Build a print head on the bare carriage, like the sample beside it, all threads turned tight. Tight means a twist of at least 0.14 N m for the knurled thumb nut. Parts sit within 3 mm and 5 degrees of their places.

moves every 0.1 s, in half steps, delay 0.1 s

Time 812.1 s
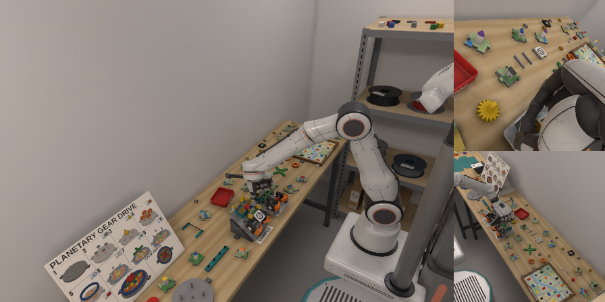C532 R517734517500600500524500597000t531560650i527577656m509563593r486559583l469558575e593609455

R515498495t493481506i498515500l501498508
Rt492482505i498513500m500499507r500500503
Rt497492501i499506501m499500503r500500503l500500503
Rt500500499i500500501m499500502r500500503l500500502
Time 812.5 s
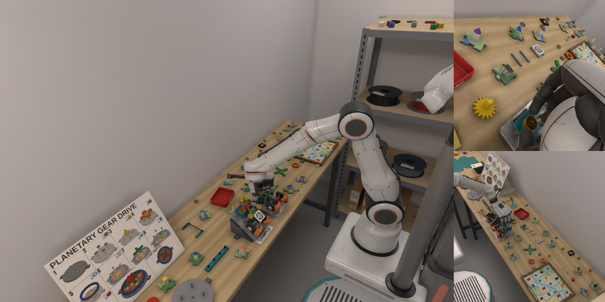C532 R518734516500600501525499597017t523539656i524593656m509562604r486558590l470556583e593608455

R502498501t501503499r500500503l500499502
R508490501i500497500m500500501r500500503
R511482500498502499500
R508472501t501501500
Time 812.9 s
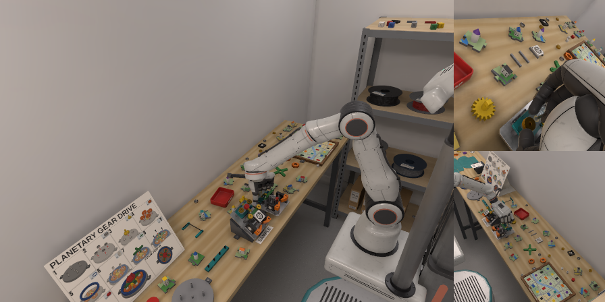C532 R519733516500600500526500597013t524542655i524591657m509561605r486558594l469555585e595608455

R502466501
R502478501
hold
hold
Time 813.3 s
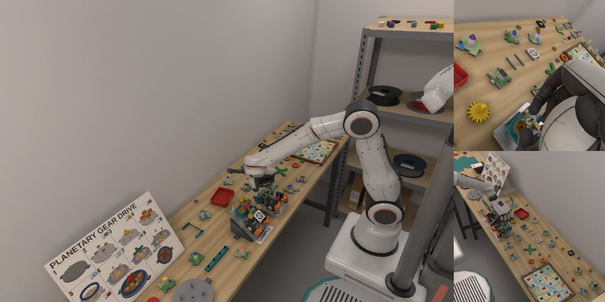C532 R519728516500600500526500597012t525543655i524591657m509561605r486558594l469555585e597607454

hold
R509484522t500497500i500502500
R520470550
R531474582
R541486607
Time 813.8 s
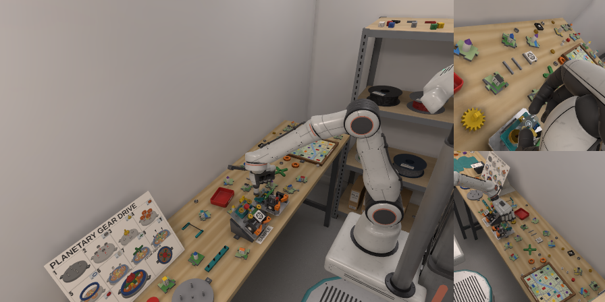C532 R522724524500600500526500597016t524540655i524593657m509562605r486558594l469555585e599606456

R546500616
R548508616
R550516613
R552522613
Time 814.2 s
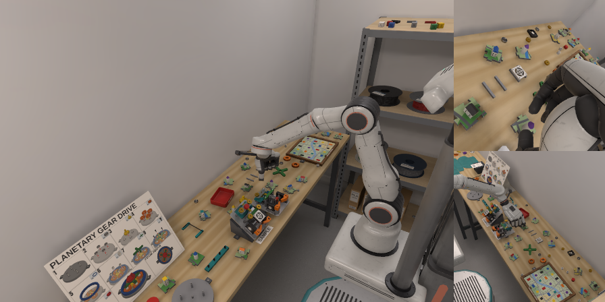C532 R531725549500600499526501597016t524540655i524593657m509562605r486558594l469555585e599608465

R552526613504502501500
R552526613504506501500
R553526614504508501500
R553524610504508500500
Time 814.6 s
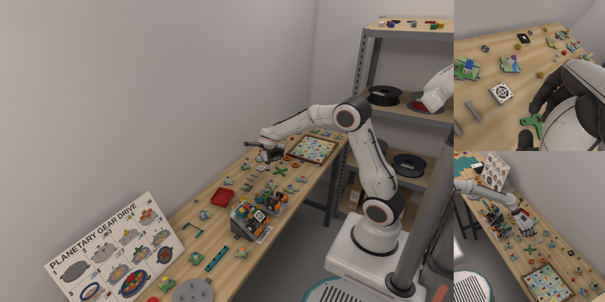C532 R542731575500600498528502596016t524540655i524593657m509562605r486558594l469555585e597614478

R553524610504510500500
R554522612504514500500
R554520608504516500500
R550518600504516501500
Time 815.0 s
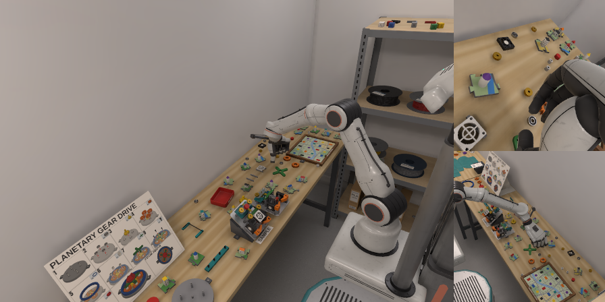C532 R554736600500600499536501593016t524540655i524593657m509562605r486558594l469555585e596623493

R544516583502514501500
R533512559503514499500
R518506532
hold
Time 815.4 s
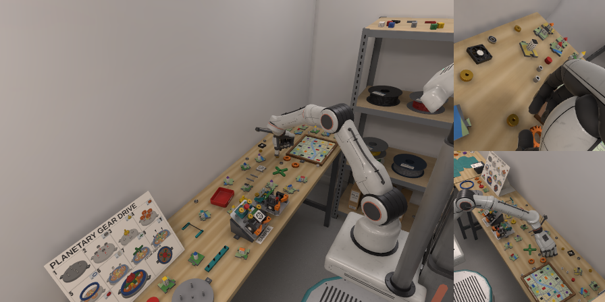C532 R563739616500600499546501589016t524540655i524593657m509562605r486558594l469555585e596631502

hold
hold
hold
hold
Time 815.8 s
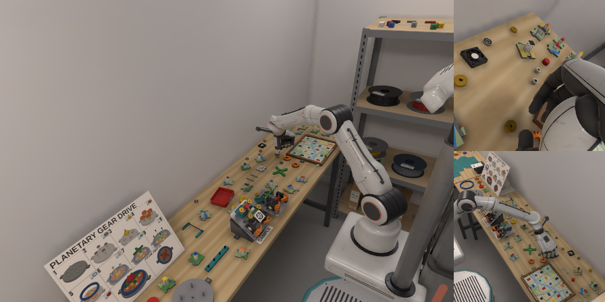C532 R563739617500600500546500589016t524540655i524593657m509562605r486558594l469555585e596631502

hold
R499498497
hold
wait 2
R493512502
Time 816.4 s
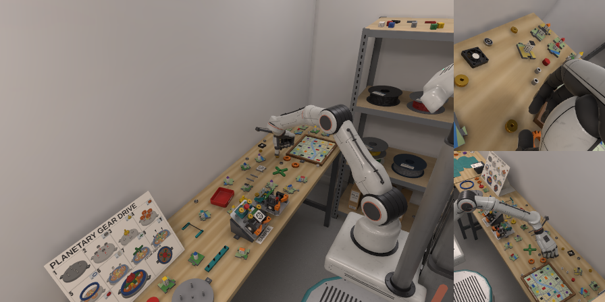C532 R562739617500600500546500589016t524540655i524593657m509562605r486558594l469555585e596631502

R488528504
R488540504
R493538502
R498532499
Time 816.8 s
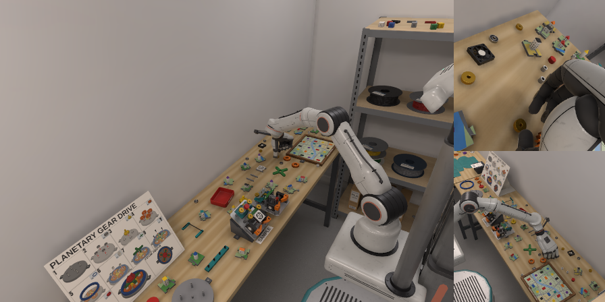C532 R560746618500600500546500589016t524540655i524593657m509562605r486558594l469555585e593636505

R500522500
R501510498
hold
hold
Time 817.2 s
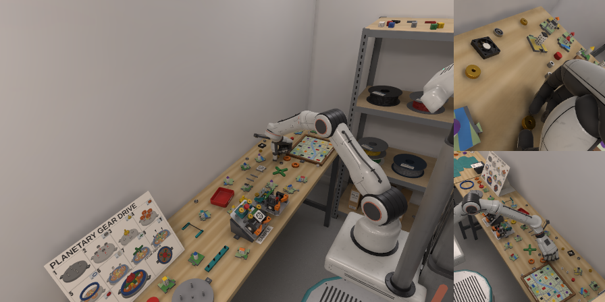C532 R560750618500600500546500589016t524540655i525592656m509562605r486558594l469555585e593637506

Rt500507500i500496501
hold
Ri500496501
Ri501495500
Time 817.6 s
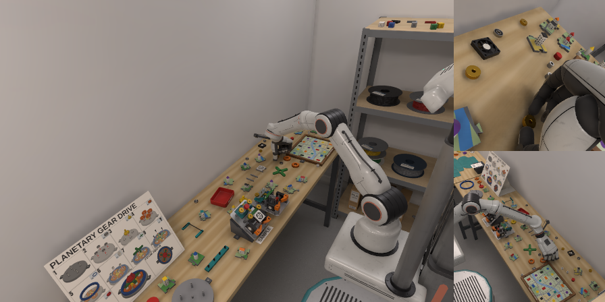C532 R560750618500600501546500589008t525546655i525590656m509561605r486558594l469555585e593637506

hold
Rt500501500i500495501
Rt500499499i499500500r500500499l501500499
Rt500501498i500498499m500500497r500500497l501501497
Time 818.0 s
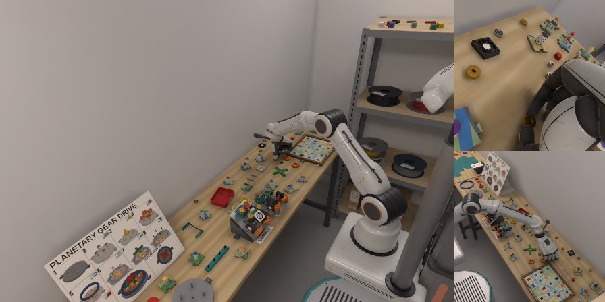C532 R560750618500600501546500589007t525546655i525587657m509561605r486558594l470555585e593637506

Rt500503497i500497498m500500495r500500496l501501496
Rr500500496l501501496
Rt500504499i500496499m500500495r500500496l501501496
Rm500500496r500500496l501501496
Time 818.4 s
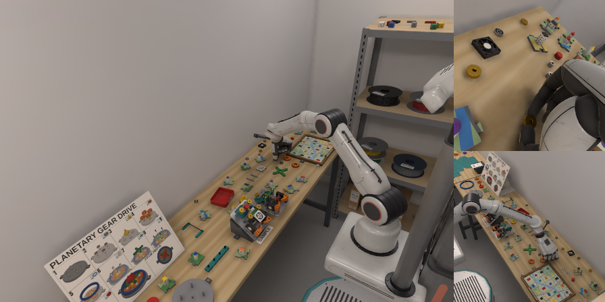C532 R560750618500600500546500589006t524547653i525586655m509561600r486558589l470556580e593637506

R501498496m500500496r500501496
R501492496t501504499m500500496r500501496l500501497
R501482498m500500496r499501496l500500497
R501472498i501496499m500500496r499501496l500501497
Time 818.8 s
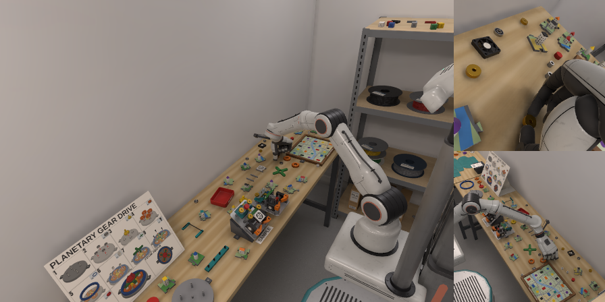C532 R560749618500600500546500589005t525547654i525586656m509562594r486558584l470558576e593636505

R501470498t500504499m500501496r499501496l500501497
R501472498
R501478498t500505499i500495499m500502498r500502498l500501498
hold
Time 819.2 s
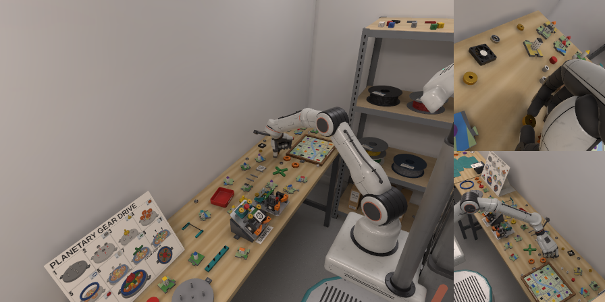C532 R560743618500600500546500589006t525547654i525586656m509563590r486559580l469559573e594634504

hold
hold
hold
R498492493500486500500
R494484483500468500500
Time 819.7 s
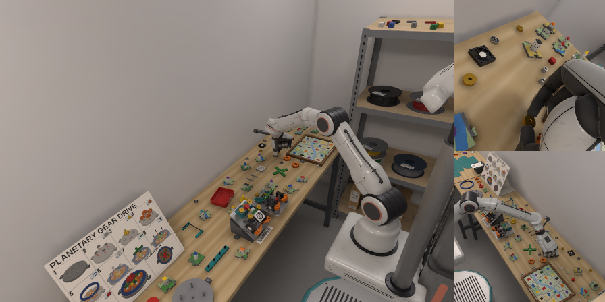C532 R560743618500600500544500590006t525547655i525586657m509564590r486560580l469559572e594633503

R486476463500454500500
R479472443499442502500
R475470431499440502500i501495497m500500499
R472470426499440502500
